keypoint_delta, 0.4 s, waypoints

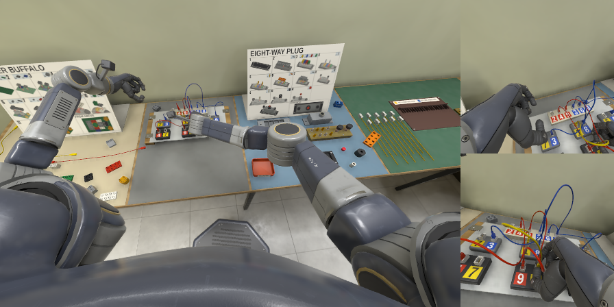R -191 617 498, -41 91 9, 12 -4 99, 0, tips 17 35 105, 19 56 108, 7 45 63, -10 43 56, -22 42 51. L -355 462 545, 50 86 12, 17 4 -98, 19, tips 17 -23 106, 17 -70 107, 6 -44 74, -10 -40 66, -22 -39 60. Base. Camera 665, 0 87 49, 100 0 0

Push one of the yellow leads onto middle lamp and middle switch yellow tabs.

R499500499502501502501502493t501501500i500501498m500498507r500498506l500498505 L499501501500499505502499496t500499500i500501500m499500500r500500500l500500500 B500500500
